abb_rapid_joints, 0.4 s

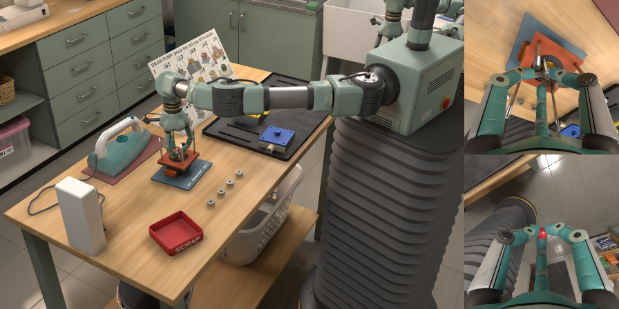R joints 102 82 -89 127 -124 123 -48, 334 -399 225, 0 0 -100, -63 -78 0, 9, tips 0 -12 146, 13 7 146, -11 6 146. L joints 94 57 -109 66 -109 92 -28, 542 495 105, 0 -1 -100, 99 -16 0, 26, tips 0 22 146, 18 -11 146, -18 -11 146. Torso joints 432. Base. Camera -609 1332 1060, 60 -57 -57, -69 -72 0
T_ROB_R: MoveAbsJ [102.1,82.3,-89.0,127.4,-123.6,122.9,-47.9], vmax, fine, tool0;
T_ROB_R: g_MoveTo 9.4;
T_ROB_R: Set_thumb [0.0,-11.6,146.4];
T_ROB_R: Set_index [12.6,6.8,146.2];
T_ROB_R: Set_middle [-10.5,6.1,146.4];
T_ROB_L: MoveAbsJ [93.9,56.6,-108.5,66.2,-108.7,91.8,-28.3], vmax, fine, tool0;
T_ROB_L: g_MoveTo 26.3;
T_ROB_L: Set_thumb [0.0,21.8,146.1];
T_ROB_L: Set_index [18.0,-10.6,146.2];
T_ROB_L: Set_middle [-17.8,-10.6,146.1];
Set_torso [431.5];
Set_base [0.0,0.0,0.0];

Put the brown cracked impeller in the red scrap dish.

T_ROB_R: g_MoveTo 0.0;
T_ROB_R: Set_thumb [1.0,-5.9,143.7];
T_ROB_R: Set_index [2.4,1.2,141.1];
T_ROB_R: Set_middle [-3.6,3.6,143.3];
T_ROB_L: MoveAbsJ [101.4,57.0,-110.1,67.1,-110.5,99.6,-31.4], vmax, fine, tool0;
T_ROB_L: g_MoveTo 27.0;
T_ROB_L: Set_index [18.2,-10.5,146.2];
T_ROB_L: Set_middle [-18.0,-10.6,146.1];
Set_base [0.0,0.1,0.0];
